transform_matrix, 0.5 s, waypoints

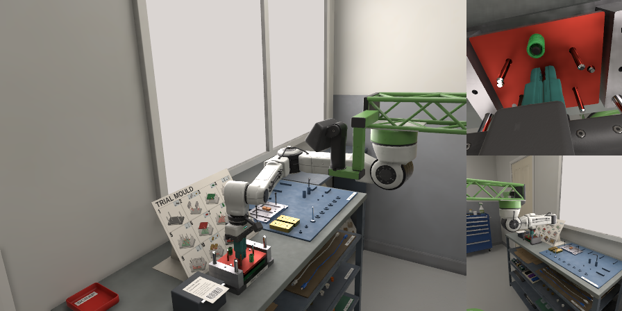R 717 354 70, 0 0 -100, 0 -100 0, 5. Base. Camera 59 1229 717, 58 -77 -26, -81 -59 -6
matrix: 1.000 0.002 0.002 0.717 0.002 -1.000 -0.005 0.354 0.002 0.005 -1.000 0.070; gripper: 0.005
base: 0.000 0.000 0.000

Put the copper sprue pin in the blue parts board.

matrix: 1.000 0.002 0.004 0.718 0.002 -1.000 -0.005 0.343 0.004 0.005 -1.000 0.136; gripper: 0.000
